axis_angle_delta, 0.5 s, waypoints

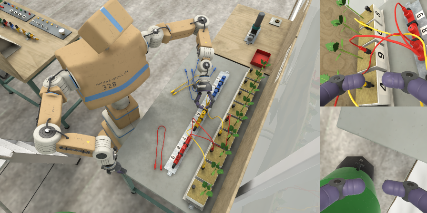R 424 -267 964, 0 0 -100, 75 66 0, 19, tips 0 -18 130, 0 18 130. L 463 293 1069, 68 -53 -51, -71 -28 -65, 18, tips 0 17 130, 0 -17 130. Base. Camera 795 -265 2083, -41 32 -85, 61 79 0

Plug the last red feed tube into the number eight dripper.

right position: 0.0 0.0 0.0; rotation: 0.08 -0.37 0.93 0.2; index: 0.0 0.0 0.0
left position: -3.9 1.6 -1.3; rotation: 0.69 -0.27 -0.67 60.7; gripper: 1.8; thumb: 0.0 0.0 0.0; index: 0.0 0.0 0.0
base: 0.0 0.0 0.0
